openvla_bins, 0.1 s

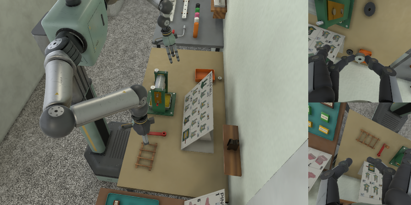R -49 163 1087, 5 62 78, -32 -73 60, 36, tips 0 -28 145, 23 102 129, 0 26 147, -23 102 129. L 121 -320 1508, 28 64 71, -9 -72 69, 20, tips 0 21 144, 23 -77 145, 0 -17 146, -23 -77 145. Base. Camera 1277, -5 -62 -78

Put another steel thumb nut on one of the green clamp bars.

128 128 128 128 128 128 73 128 128 128 128 128 128 128 128 128 128 128 128 125 136 120 131 122 122 12 128 128 128 128 128 128 128 128 128 128 128 128 128 128 128
